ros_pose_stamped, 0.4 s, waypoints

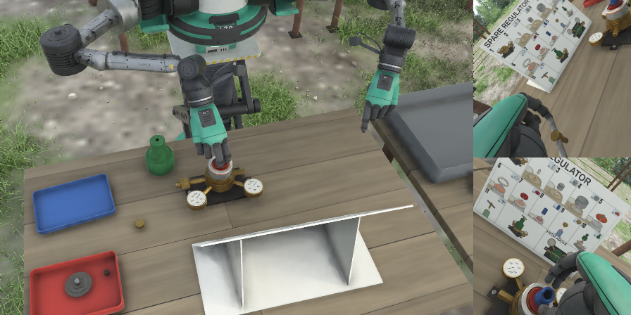R 529 -126 148, -2 12 -99, 100 0 -2, 31, tips 14 24 125, 24 70 126, 7 70 126, -10 40 66, -21 39 60. L 504 288 142, -1 0 -100, -82 58 1, 43, tips 15 -8 125, 15 -85 125, 6 -45 63, -10 -43 56, -22 -42 51. Base. Camera 1217 -322 982, -61 21 -76, 29 96 4
right_pose: {position: {x: 0.5288, y: -0.1263, z: 0.1481}, orientation: {x: -0.706, y: -0.706, z: -0.035, w: 0.051}}
right_gripper: {position: 0.0306}
right_thumb: {thumb_x: 0.0145, thumb_y: 0.0242, thumb_z: 0.1247}
right_index: {index_x: 0.0240, index_y: 0.0697, index_z: 0.1255}
right_middle: {middle_x: 0.0067, middle_y: 0.0698, middle_z: 0.1257}
right_ring: {ring_x: -0.0096, ring_y: 0.0402, ring_z: 0.0657}
right_little: {little_x: -0.0213, little_y: 0.0391, little_z: 0.0595}
left_pose: {position: {x: 0.5045, y: 0.2883, z: 0.1417}, orientation: {x: 0.461, y: -0.887, z: -0.002, w: 0.004}}
left_gripper: {position: 0.0426}
left_thumb: {thumb_x: 0.0153, thumb_y: -0.0076, thumb_z: 0.1247}
left_index: {index_x: 0.0149, index_y: -0.0855, index_z: 0.1253}
left_middle: {middle_x: 0.0061, middle_y: -0.0448, middle_z: 0.0629}
left_ring: {ring_x: -0.0104, ring_y: -0.0434, ring_z: 0.0557}
left_little: {little_x: -0.0219, little_y: -0.0416, little_z: 0.0511}
base: {forward: 0.0000, left: 0.0000, turn_left: 0.000}

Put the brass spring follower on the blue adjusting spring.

right_pose: {position: {x: 0.5477, y: -0.1975, z: 0.1699}, orientation: {x: -0.707, y: -0.706, z: -0.023, w: 0.036}}
right_gripper: {position: 0.0332}
right_thumb: {thumb_x: 0.0145, thumb_y: 0.0225, thumb_z: 0.1246}
right_index: {index_x: 0.0240, index_y: 0.0712, index_z: 0.1255}
right_middle: {middle_x: 0.0066, middle_y: 0.0712, middle_z: 0.1256}
right_ring: {ring_x: -0.0097, ring_y: 0.0403, ring_z: 0.0659}
right_little: {little_x: -0.0212, little_y: 0.0392, little_z: 0.0595}
left_pose: {position: {x: 0.5043, y: 0.2884, z: 0.1420}, orientation: {x: 0.461, y: -0.887, z: -0.002, w: 0.004}}
left_gripper: {position: 0.0275}
left_thumb: {thumb_x: 0.0160, thumb_y: -0.0206, thumb_z: 0.1244}
left_index: {index_x: 0.0164, index_y: -0.0730, index_z: 0.1254}
left_middle: {middle_x: 0.0061, middle_y: -0.0449, middle_z: 0.0628}
left_ring: {ring_x: -0.0106, ring_y: -0.0437, ring_z: 0.0554}
left_little: {little_x: -0.0212, little_y: -0.0409, little_z: 0.0513}
base: {forward: 0.0002, left: 0.0000, turn_left: 0.000}
